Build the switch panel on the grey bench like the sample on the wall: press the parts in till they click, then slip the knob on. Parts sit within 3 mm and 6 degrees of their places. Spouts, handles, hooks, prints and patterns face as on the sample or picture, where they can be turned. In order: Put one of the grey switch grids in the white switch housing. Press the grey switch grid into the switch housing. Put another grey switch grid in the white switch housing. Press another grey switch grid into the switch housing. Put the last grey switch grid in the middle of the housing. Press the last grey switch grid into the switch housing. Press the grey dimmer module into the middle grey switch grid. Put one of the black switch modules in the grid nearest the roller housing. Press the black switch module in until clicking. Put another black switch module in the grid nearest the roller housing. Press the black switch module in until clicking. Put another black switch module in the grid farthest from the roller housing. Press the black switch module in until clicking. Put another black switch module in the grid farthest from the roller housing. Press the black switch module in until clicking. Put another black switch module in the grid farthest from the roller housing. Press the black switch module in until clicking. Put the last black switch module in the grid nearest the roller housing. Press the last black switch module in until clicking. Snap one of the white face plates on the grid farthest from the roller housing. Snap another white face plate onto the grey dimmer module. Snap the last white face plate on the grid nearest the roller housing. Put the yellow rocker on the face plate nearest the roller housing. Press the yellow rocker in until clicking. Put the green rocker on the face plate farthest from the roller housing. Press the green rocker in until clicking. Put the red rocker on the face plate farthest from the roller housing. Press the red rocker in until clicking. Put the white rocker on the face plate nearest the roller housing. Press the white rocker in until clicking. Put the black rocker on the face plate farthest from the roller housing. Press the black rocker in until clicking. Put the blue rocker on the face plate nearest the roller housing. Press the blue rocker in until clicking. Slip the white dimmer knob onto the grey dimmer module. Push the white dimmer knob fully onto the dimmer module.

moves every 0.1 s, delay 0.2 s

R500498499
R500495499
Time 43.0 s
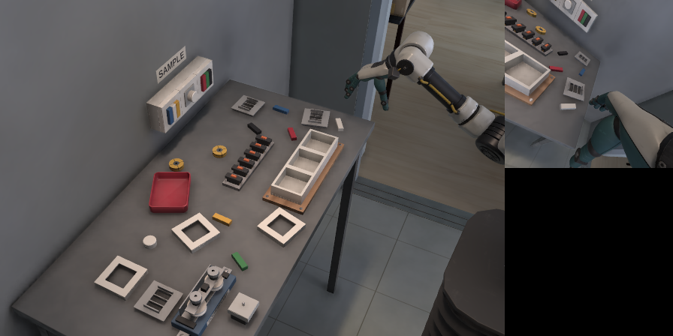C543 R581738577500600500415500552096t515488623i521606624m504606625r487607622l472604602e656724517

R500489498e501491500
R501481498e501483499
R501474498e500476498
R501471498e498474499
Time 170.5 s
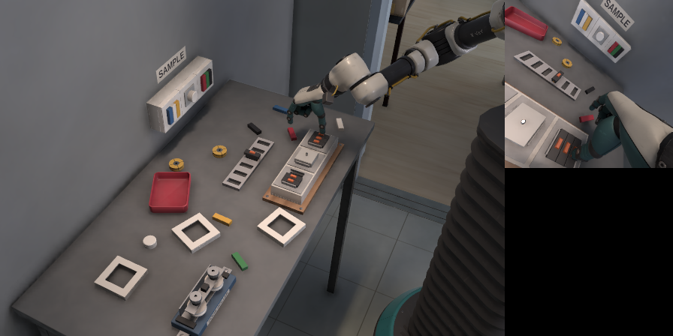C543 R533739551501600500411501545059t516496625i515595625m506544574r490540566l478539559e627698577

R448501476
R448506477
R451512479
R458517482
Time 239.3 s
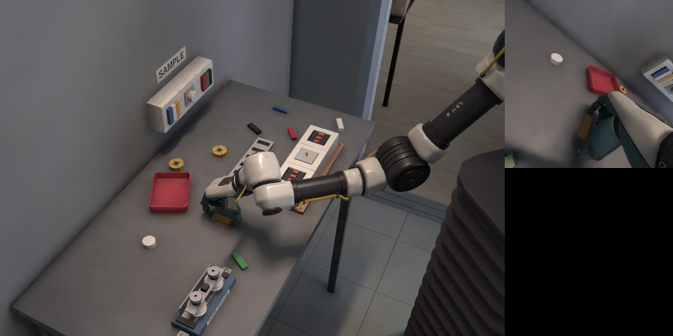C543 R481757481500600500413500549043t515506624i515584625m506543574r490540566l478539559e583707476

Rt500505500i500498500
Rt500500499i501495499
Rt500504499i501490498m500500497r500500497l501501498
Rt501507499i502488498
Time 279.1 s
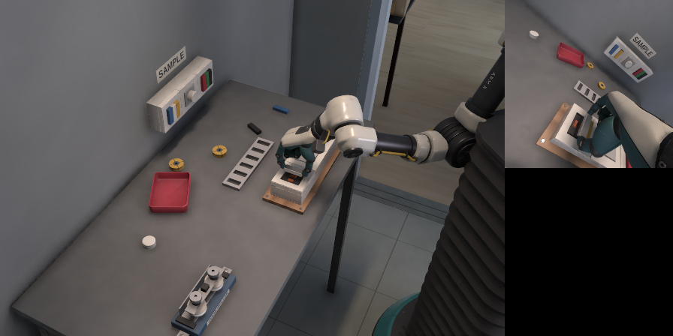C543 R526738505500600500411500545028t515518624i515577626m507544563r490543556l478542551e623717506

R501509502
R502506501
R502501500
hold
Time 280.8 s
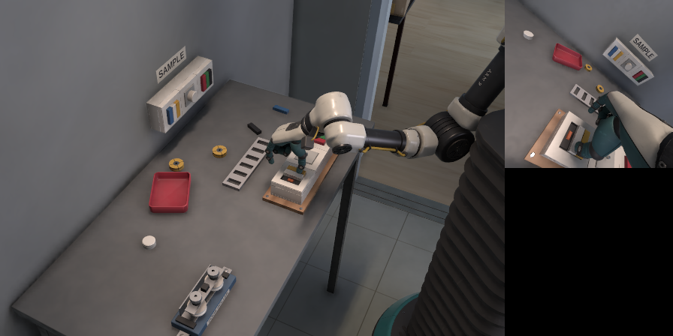C543 R519738509500600500411500545041t515508624i515585625m507544572r490541562l478539556e617714509

R504512500
R505516500t500502501r500499501
R504516500m500500501r500499501
hold
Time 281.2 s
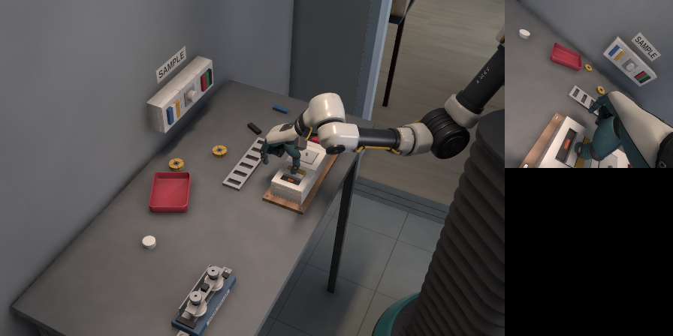C543 R517740511500600500411500545042t515508624i515585626m507544574r490541565l479539559e615714511

hold
hold
hold
R504506499t499489500i500511500
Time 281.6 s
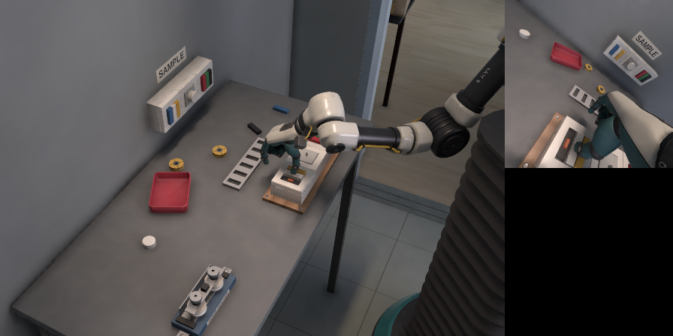C543 R517740511501600499411501545042t515508624i515585626m507544574r490540566l479539559e614714512

R504497501t499487500
R500490509502502502500t498484499
R496485519501504502500
R492487531501507502500t501500500
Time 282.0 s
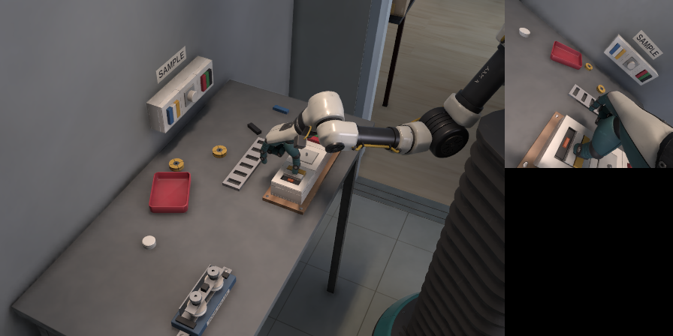C543 R518740511502600499411502545053t515501625i515594626m507544575r490540566l479539559e615714512

R491494540501509501500t501503501
R489500544500510500500
R488503544500510500500t500502500
R488505543500509500500
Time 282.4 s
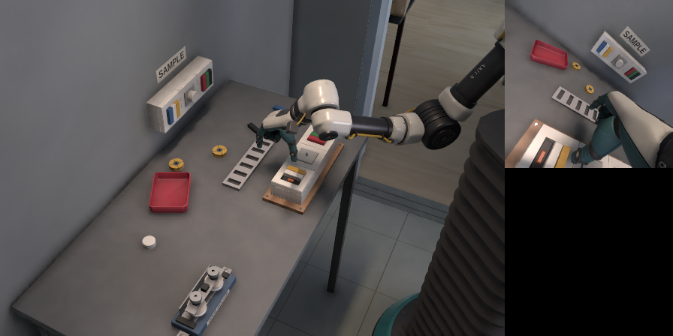C543 R514737525500600500416500555059t515496625i515596626m507544575r490540566l479539559e610712523

R489507542501509501500
R489508542501509501500
R489509542500510500500
R489510542500510500500
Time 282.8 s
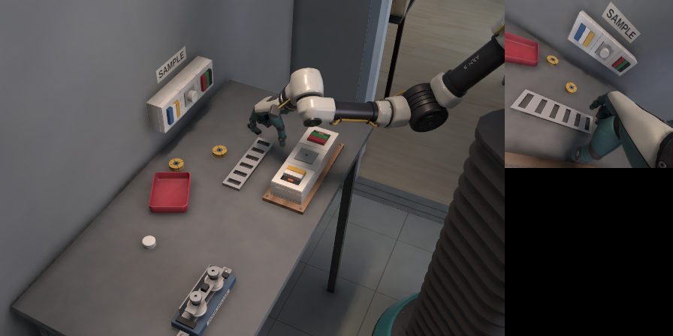C543 R509739541500600500423500564058t515497624i515596626m507544575r490540566l479539559e607709531

R489512541500509501500
R490515538501508501500
R491515534501508501500
R495513523500506500500
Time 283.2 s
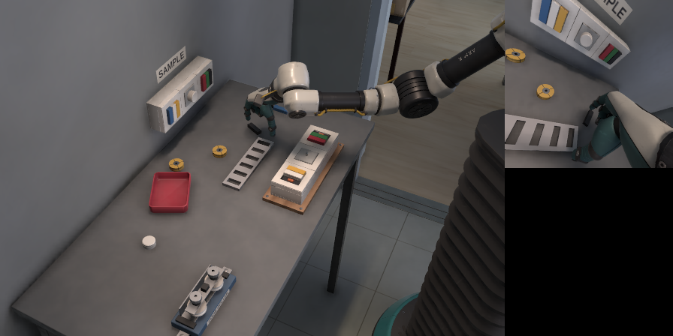C543 R504745559500600500433501574058t515497624i515596626m507544575r490540566l479539559e602703538

R498510514
R500505506
hold
hold
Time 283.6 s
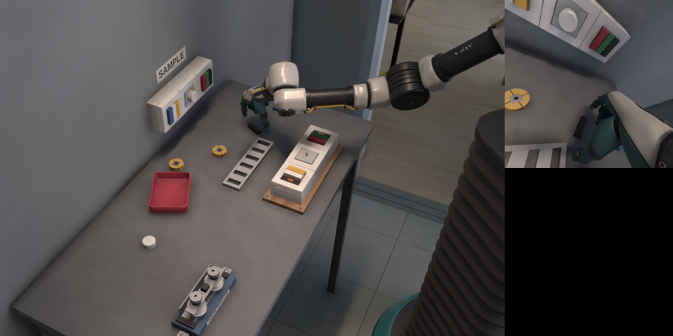C543 R501751570501600499439501579058t515497624i515596626m507544575r490540566l479539559e597699539

hold
hold
R501504499t500512500i500489500
R501509499501501500500
R501511499t500511500i500490500
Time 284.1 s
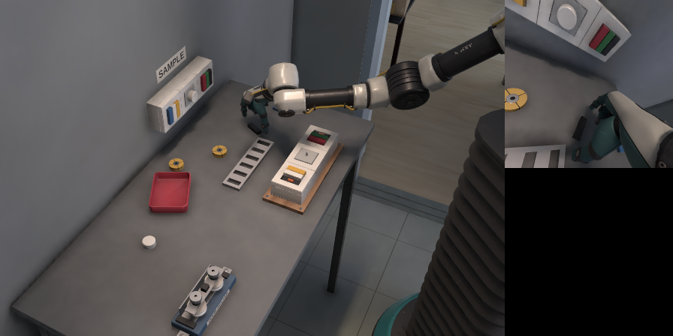C543 R501752570500600500439500579058t515497624i515596626m507544575r490540566l479539559e597699539

R501509499t500511500i500490500
R502506499t500511500i500489500
R502501499t500510500i500489500
Rt500509500i500494500
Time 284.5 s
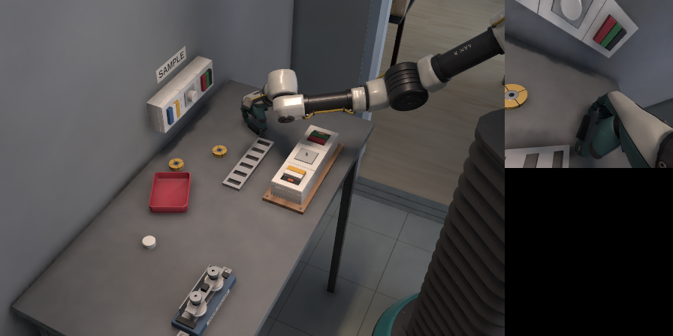C543 R501756571501600501440500580037t515511625i515582626m507544575r490540566l479539559e595698537

Rt500500499i501496499m500500499
Rt500504499i501492499m500500497r500500498l500500498
Rt500507499i501489498r500500497
Rm500500497r500500497l501500497
Rt501511498i501489498m500500497r500500497
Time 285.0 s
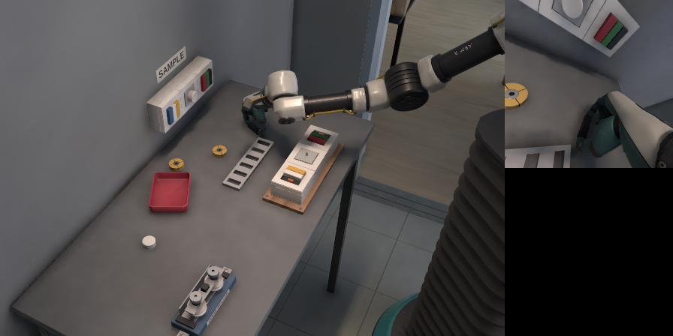C543 R501757571500600501440500580030t515516624i515577626m507544573r490540566l479539559e595698537

Rm500500497r500500497l501501497
R503494499500499500500m500500497r500500497
R506486497t500510499m500500497r500500497l500500498
R512477495500497500500m500500497r500501497l500500498
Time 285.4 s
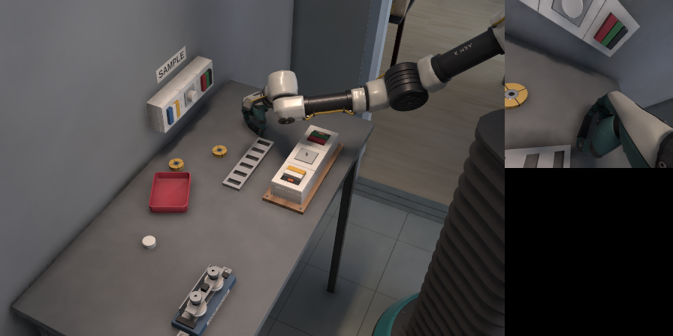C543 R501757571500600501440500580029t515516624i515576625m507544569r490540562l479539556e595698537

R521472491500495500500
R529472487500492500500t501511499m500500497r500501498l500501498
R534474484499491500500
R537477482499490500500
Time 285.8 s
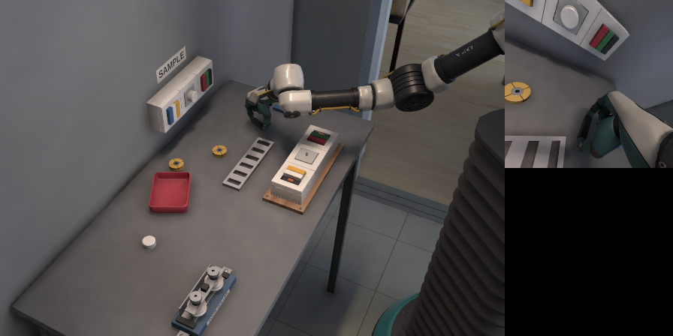C543 R505750569500600501436499577029t515516624i515575625m507544566r490541558l479540553e602702542

R537480482500490500500m500501499r499501499l500501499
R538482481500489499500
R538484481500489499500
R538486481499489499500r500502499
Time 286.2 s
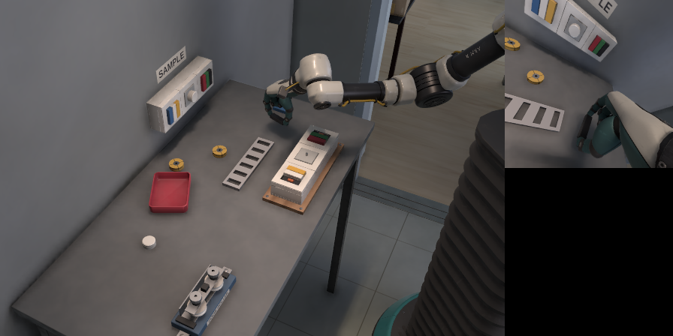C543 R519741562499600501427499568029t515516624i515575625m507544563r490541557l479541551e617707552

R538489482499490500500
R537492482500490500500
R535497482500490499500
R528502485500492499500
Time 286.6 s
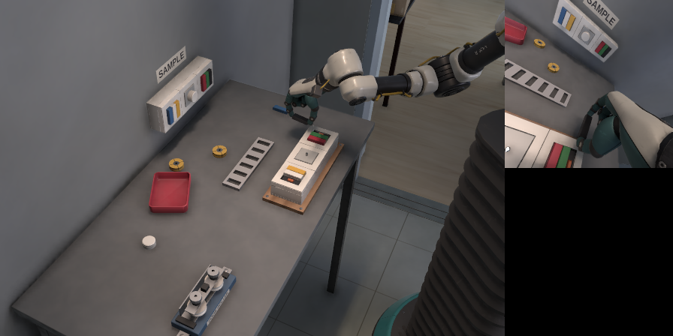C543 R535735554499600500417499556029t515516624i515575625m507545563r490543556l478541551e631706564

R519507490499495499500
R509508495499497500500
hold
R500501499
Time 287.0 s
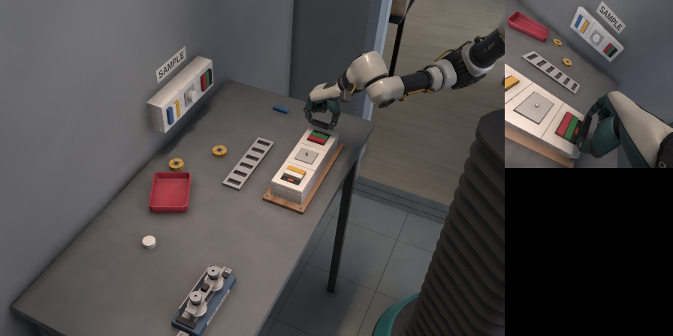C543 R547736549500600500411500546029t515516624i515575625m507545563r490543556l478541551e641705569

hold
R500499498
hold
hold
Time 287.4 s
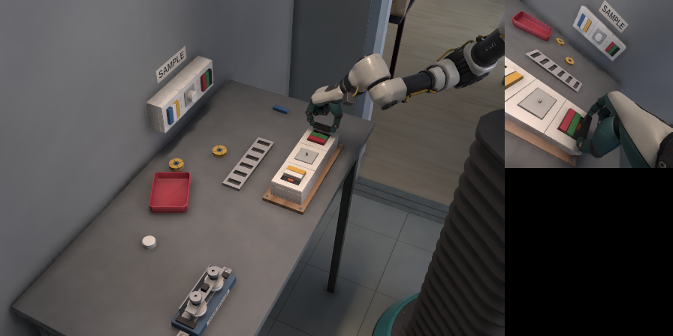C543 R547738549500600500411500545029t515516624i515575625m507545563r490543556l478541551e642704570

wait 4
R499499498
hold
R499499498
hold
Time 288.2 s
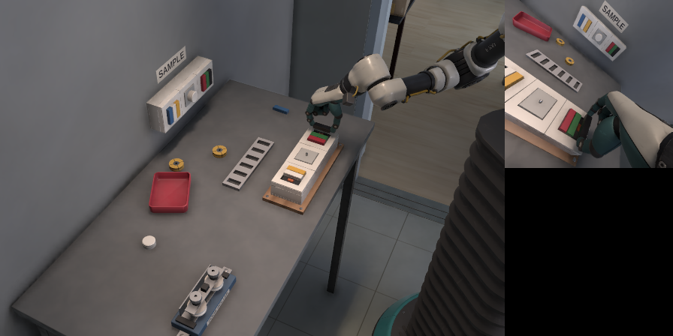C543 R547738548500600500411500545029t515516624i515575625m507545563r490543556l478541551e642705569

hold
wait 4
R500503499
R500507499501499500500
R500510498
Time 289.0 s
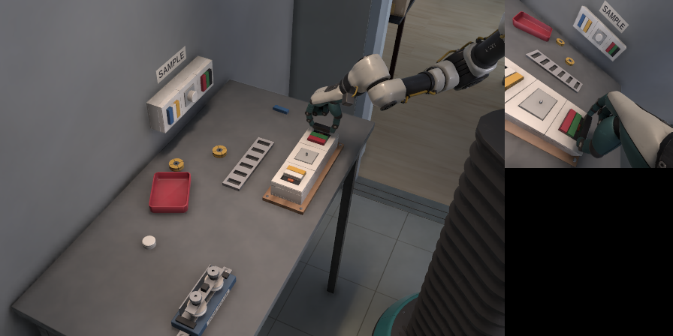C543 R547738548500600500411500545029t515516624i515575625m507545563r490543556l478541551e642705569

R499508497
R499505497
hold
hold
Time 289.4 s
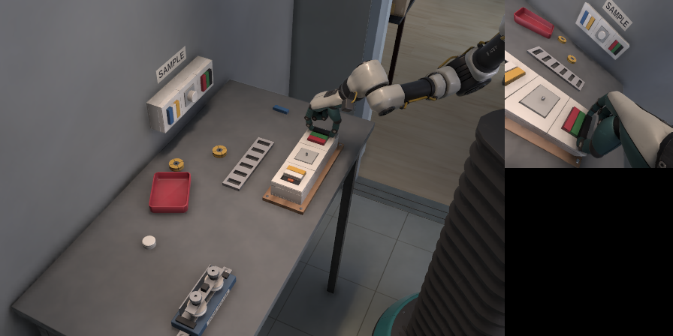C543 R547742548500600501411500545029t515516624i515575625m507545563r490543556l478541551e643708565

Rt501508499i501492499
R500499499t500503500i500497500
Rt500499500i500501500
R500497499t500497500i500503500
R500491499t500495500i500505500
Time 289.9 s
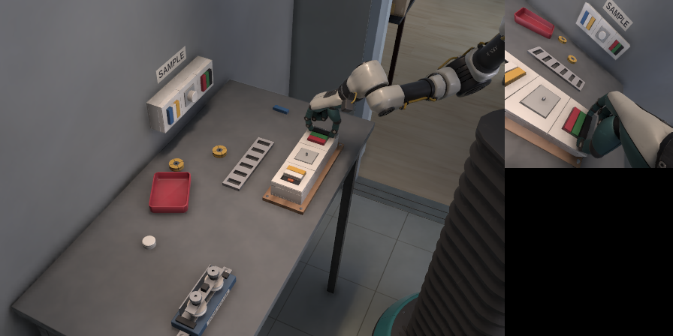C543 R547742548500600501410500545030t515515624i515576625m507545563r490543556l478541551e643708565

R497485500500501500500t500493500i500508500m500499505r500498504l500500503
R488487505t500495500m500498507l500499503
R480494509m500498507r500498507l501498506
R479501510m500500506r500500504l500499504
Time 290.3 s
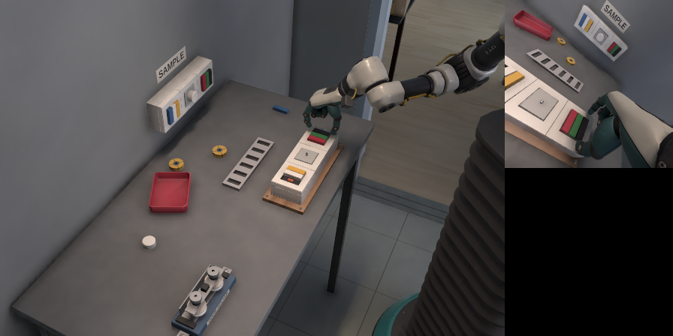C543 R545738549500600500411500545040t514509624i515584625m507543567r490542559l478541553e640706567

R484505507r500500504l500500503
R492508504t500501500m500501503l500500502
R499510501500500500500r500500502
R503512501
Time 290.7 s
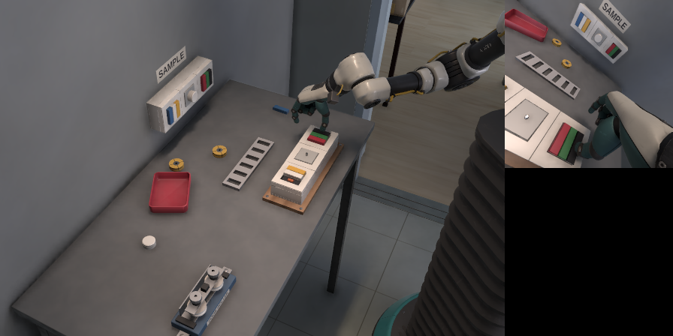C543 R538739552500600500411500545041t515508624i515585625m507543573r490541564l478540557e636705567

R504516502t501502500r500499501l501500501
R503516502r500499501
Rt501502501
R502516501
